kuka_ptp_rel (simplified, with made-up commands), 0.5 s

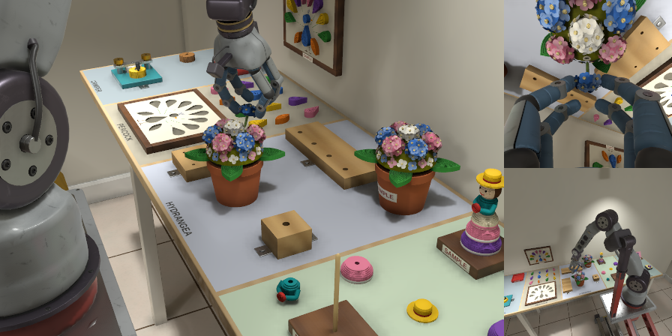R joints -41 31 116 -4 17 -83, 691 359 158, 22 16 -96, -60 80 0, 29, tips 18 -22 146, 18 23 147, -18 17 146, -18 -18 145. Torso joints 449. Base. Camera 304 -577 585, 33 81 -48, 92 -39 -4

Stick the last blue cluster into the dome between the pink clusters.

PTP_REL {A1 -0.10, A2 0.91, A3 2.78, A4 -1.14, A5 -3.67, A6 1.27}
GRIP(14.1)
